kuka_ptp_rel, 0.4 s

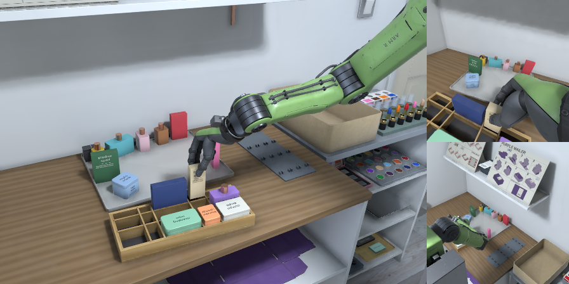R joints -3 39 93 -74 108, 451 -499 129, 38 0 -93, -5 -100 -2, 16, tips 16 31 126, 21 62 126, 4 62 125, -10 40 66. Torso joints 857. Base. Camera 842 240 662, -45 -75 -48, -87 50 2

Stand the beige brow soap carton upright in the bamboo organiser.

PTP_REL {A1 0.12, A2 0.11, A3 0.26, A4 -0.36, A5 -0.04}
GRIP(0.6)
SET_torso({t1 -11.1})
